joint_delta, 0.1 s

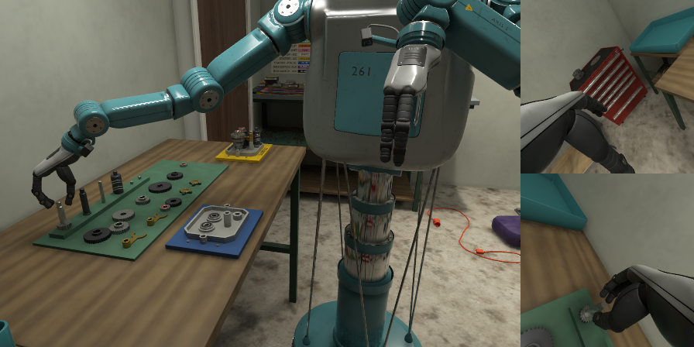R joints 38 41 6 41 11 -53 28, 490 -682 96, 0 -1 -100, 57 -82 1, 27, tips 15 26 124, 24 68 125, 7 68 125. L joints 63 18 -54 115 32 -111 63, 468 66 316, 0 0 -100, -100 0 0, 96, tips 15 12 123, 21 -106 124, 4 -106 125. Torso joints 419. Base. Camera 1014 95 471, -85 -38 -37, -40 91 -2

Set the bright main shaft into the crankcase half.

R517492493449493540498485t500508499i500497500m499496499
